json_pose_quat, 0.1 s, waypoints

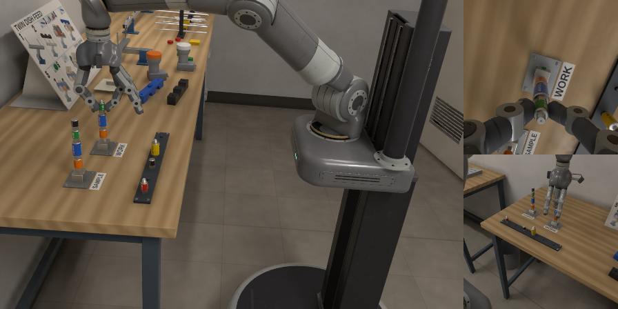R 693 17 1018, 0 0 -100, -97 -24 0, 10, tips 0 -18 176, 30 97 176, 0 16 178, -30 97 176. Base. Camera 367 1215 1541, -2 -88 -48, -100 -1 8
{"arm": {"position": [0.693, 0.017, 1.018], "rotation": [0.000, -0.787, 0.616, -0.001], "gripper": 0.010, "thumb": [0.000, -0.018, 0.176], "index": [0.030, 0.097, 0.176], "middle": [0.000, 0.016, 0.178], "ring": [-0.030, 0.097, 0.176]}, "base": [0.000, 0.000, 0.000]}

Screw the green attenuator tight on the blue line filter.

{"arm": {"position": [0.693, 0.016, 1.017], "rotation": [0.000, -0.550, 0.835, -0.002], "gripper": 0.000, "thumb": [0.000, -0.007, 0.171], "index": [0.030, 0.098, 0.176], "middle": [0.000, -0.001, 0.171], "ring": [-0.030, 0.098, 0.176]}, "base": [0.000, 0.000, 0.001]}
